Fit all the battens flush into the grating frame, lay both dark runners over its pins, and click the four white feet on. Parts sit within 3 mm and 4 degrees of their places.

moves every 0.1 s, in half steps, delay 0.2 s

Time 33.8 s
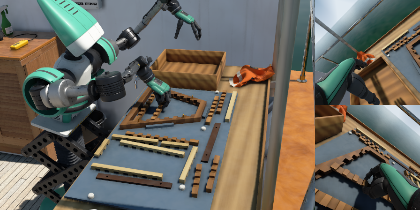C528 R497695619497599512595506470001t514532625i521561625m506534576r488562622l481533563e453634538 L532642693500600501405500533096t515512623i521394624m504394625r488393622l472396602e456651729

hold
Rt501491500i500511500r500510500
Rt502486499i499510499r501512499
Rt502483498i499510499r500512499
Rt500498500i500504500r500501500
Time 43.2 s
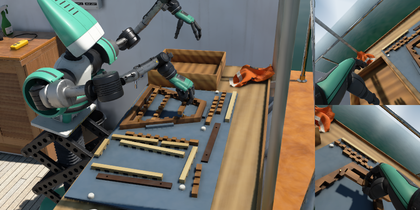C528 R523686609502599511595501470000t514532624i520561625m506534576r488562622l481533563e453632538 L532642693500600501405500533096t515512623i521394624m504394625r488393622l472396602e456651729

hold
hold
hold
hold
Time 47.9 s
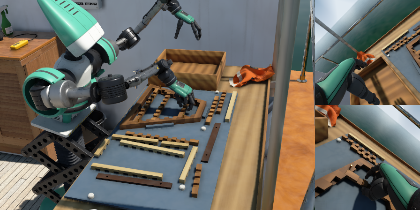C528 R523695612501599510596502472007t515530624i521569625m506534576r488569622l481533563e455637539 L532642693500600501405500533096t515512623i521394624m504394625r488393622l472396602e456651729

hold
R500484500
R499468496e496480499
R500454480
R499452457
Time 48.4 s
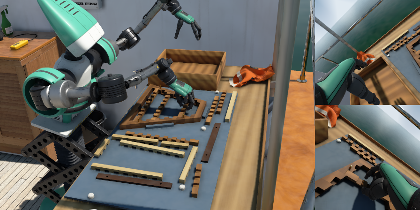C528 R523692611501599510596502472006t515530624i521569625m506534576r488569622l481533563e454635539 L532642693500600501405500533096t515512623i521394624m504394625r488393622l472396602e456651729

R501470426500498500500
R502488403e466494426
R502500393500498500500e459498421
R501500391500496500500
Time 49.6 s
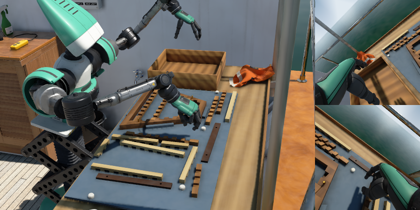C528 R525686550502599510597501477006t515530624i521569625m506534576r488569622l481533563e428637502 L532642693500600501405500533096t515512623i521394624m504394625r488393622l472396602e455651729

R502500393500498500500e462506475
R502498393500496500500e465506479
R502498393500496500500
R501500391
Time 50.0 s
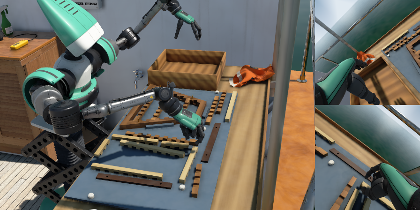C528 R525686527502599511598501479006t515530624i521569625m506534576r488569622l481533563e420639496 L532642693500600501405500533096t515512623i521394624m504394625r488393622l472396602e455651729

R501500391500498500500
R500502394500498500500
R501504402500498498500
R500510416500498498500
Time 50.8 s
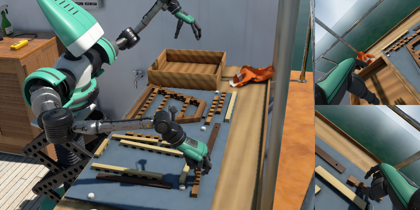C528 R526690491502599512598500482006t515530624i521569625m506534576r488569622l481533563e416644493 L532642693500600501405500533096t515512623i521394624m504394625r488393622l472396602e456651729

hold
hold
R500512500500498500500
R500526500
R500530500
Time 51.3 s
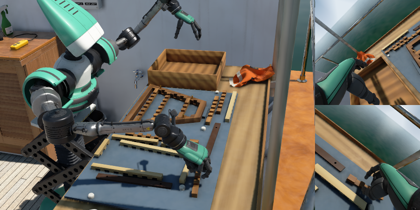C528 R526691490503599511598499482006t515530624i521569625m506534576r488569622l481533563e416645493 L532642693500600501405500533096t515512623i521394624m504394625r488393622l472396602e455651729

R500524500
hold
R498504500
hold
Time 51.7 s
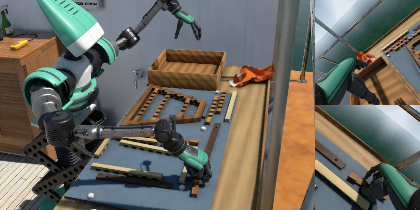C528 R526697490502599512598500483006t515530624i521569625m506534576r488569622l481533563e416647493 L532642693500600501405500533096t515512623i521394624m504394625r488393622l472396602e456651729

hold
Rt500502500i500492500r500493500
Rr500492500
R500498500
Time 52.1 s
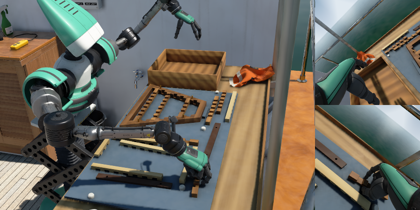C528 R526697490502599512598500483006t515530624i521568625m506534576r488569622l481533563e416647493 L532642693500600501405500533096t515512623i521394624m504394625r488393622l472396602e455651729

Rt499502500i500497500
Rt499503500i499496499
Rt499505499i499495499
Rt500506499i499494499
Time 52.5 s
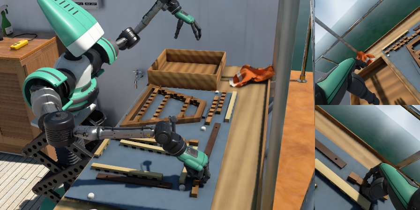C528 R526697490502599512598500483002t515531625i521562626m506534576r488562622l481533563e416647493 L532642693500600501405500533096t515512623i521394624m504394625r488393622l472396602e455651729

Rt500508498i500494498
Rt501509498
Rt502509497i501495497r499499499
hold
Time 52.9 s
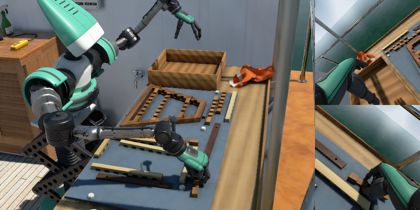C528 R526697490502599512598500483001t514532625i521561626m506534576r488562622l481533563e416647493 L532642693500600501405500533096t515512623i521394624m504394625r488393622l472396602e456651729

hold
R500482500
R500466500
R500456500
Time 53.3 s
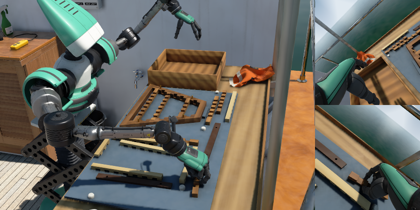C528 R526697490502599512598500483000t515533624i522562625m506534576r487562621l481533563e416647493 L532642693500600501405500533096t515512623i521394624m504394625r488393622l472396602e456651729

R499456506
R502458528
R503466554e498478502
R503478581500502500500
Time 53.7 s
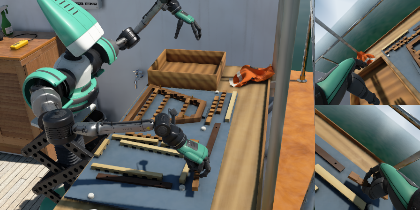C528 R526688491503599512598499482000t515533624i522562625m506534576r487562621l481533563e416644493 L532642693500600501405500533096t515512623i521394624m504394625r488393622l472396602e456651729

R504492597500504500500
R506500603500504500500
R506500603e519484512
R504498604500502502500
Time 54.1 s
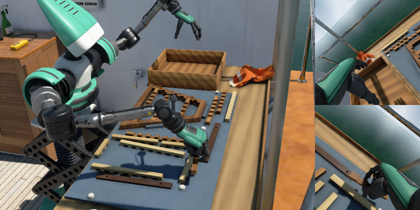C528 R527684509503599511598500481000t515533624i522562625m506534576r487562621l481533563e418641494 L532642693500600501405500533096t515512623i521394624m504394625r488393622l472396602e456651729

R504498604500504502500
R504498605500504500500
R506498605500504500500
R506498603e540482532
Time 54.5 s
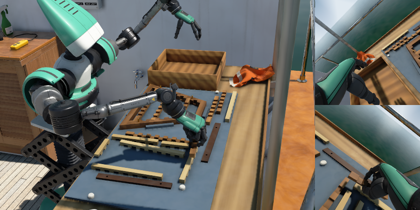C528 R528685532502599511598500478000t515533624i522562625m506534576r487562621l481533563e424638499 L532642693500600501405500533096t515512623i521394624m504394625r488393622l472396602e455651729

R505500601500502500500
R504498604500504500500
R504500604
R506498603500502500500e546486552
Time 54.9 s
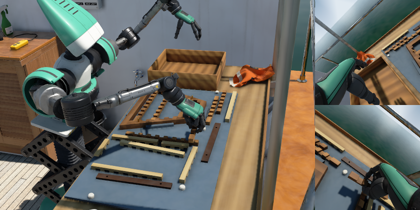C528 R529684554502599511597500476000t515533624i522562625m506534576r487562621l481533563e434635507 L532642693500600501405500533096t515512623i521394624m504394625r488393622l472396602e455651729

R506498603500504500500
R506498603
R504498604502502500500
R504498604502504500500e540492571
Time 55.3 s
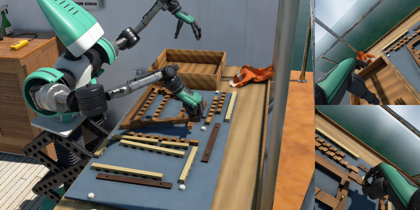C528 R530684577502599511596501474000t515533624i522562625m506534576r487562621l481533563e444633519 L532642693500600501405500533096t515512623i521394624m504394625r488393622l472396602e455651729

R505498601e537490578
R504500595500504498500e533496577
R503504583e527502570
R503516553500502500500
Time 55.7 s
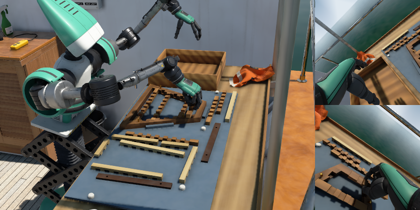C528 R531684599502599512596501471000t515533624i522562625m506534576r487562621l481533563e452632535 L532642693500600501405500533096t515512623i521394624m504394625r488393622l472396602e455651729

R501524522
R499520504
hold
hold
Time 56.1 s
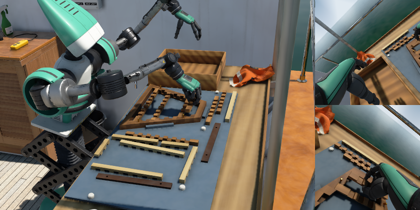C528 R531688609502599511595502470000t515533624i522562625m506534576r487562621l481533563e454634541 L532642693500600501405500533096t515512623i521394624m504394625r488393622l472396602e456651729

hold
R500504500498498500500
R500510500498498502500
R500512500498498502500
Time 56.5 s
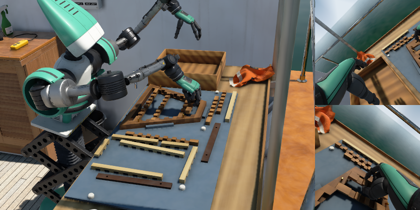C528 R531689609502599511596501471000t515533624i522562625m506534576r487562621l481533563e455634541 L532642693500600501405500533096t515512623i521394624m504394625r488393622l472396602e456651729

R500512498497498503500
R500510498
R500506498
R500504500
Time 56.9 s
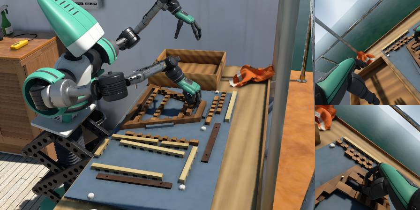C528 R531692609500600509596503472000t515533624i522562625m506534576r487562621l481533563e455636542 L532642693500600501405500533096t515512623i521394624m504394625r488393622l472396602e456651729

R500502502
hold
R498500500
hold
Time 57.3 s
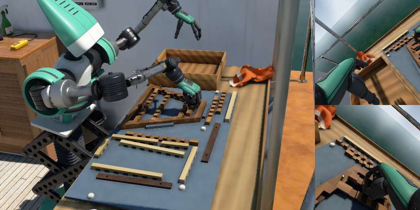C528 R531693609500600509596503472000t515533624i522562625m506534576r487562621l481533563e455636542 L532642693500600501405500533096t515512623i521394624m504394625r488393622l472396602e456651729

R498502498
hold
R500502500
R500502500
hold
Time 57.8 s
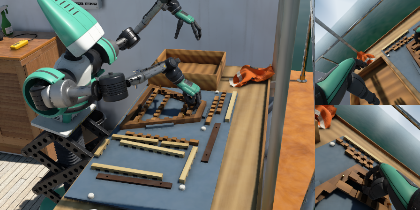C528 R531693609500600509596503472000t515533624i522562625m506534576r487562621l481533563e455636542 L532642693500600501405500533096t515512623i521394624m504394625r488393622l472396602e456651729

hold
hold
R500502500
R500504500
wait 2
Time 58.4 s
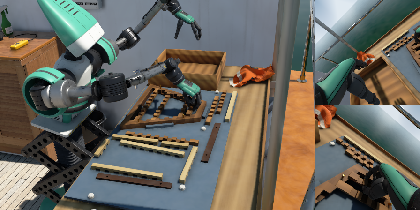C528 R531694609500600509596503472000t515533624i522562625m506534576r487562621l481533563e455637542 L532642693500600501405500533096t515512623i521394624m504394625r488393622l472396602e456651729

hold
Rt499494501i500510500r500510500
Rt499492501i500510499r500512499
Rt499490501i500510498r500513499
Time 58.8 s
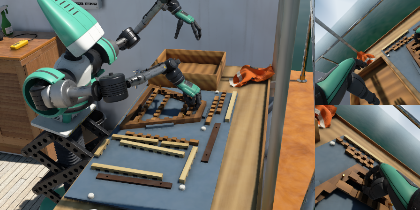C528 R531694609500600509596503472001t515533624i522564625m506534576r487565621l481533563e455637542 L532642693500600501405500533096t515512623i521394624m504394625r488393622l472396602e456651729

Rt500498500i500504500r500505500
Rt500501500i500501502r500502502
Rt501503500i500494502r500497503
Rt501503500i500491501r500493503
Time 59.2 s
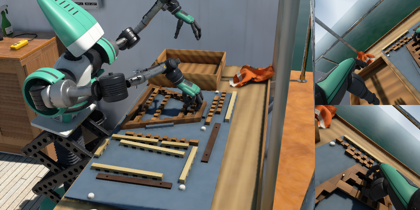C528 R531694609500600509596502472010t515528624i522571624m506534576r487573621l481533563e455637542 L532642693500600501405500533096t515512623i521394624m504394625r488393622l472396602e456651729

Ri500495500r499492502
Ri500501500r499495500
Rt500499500r500501498
Ri500503500r501504498
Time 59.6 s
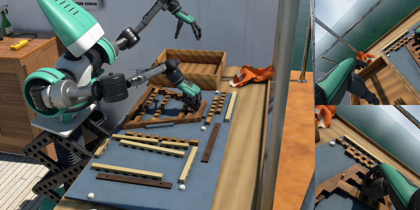C528 R531694609500600509596502472004t515531624i522565625m506534576r486565623l481533563e455637542 L532642693500600501405500533096t515512623i521394624m504394625r488393622l472396602e456651729

hold
R500498498i499501500
R500486500r500501500
R498470498
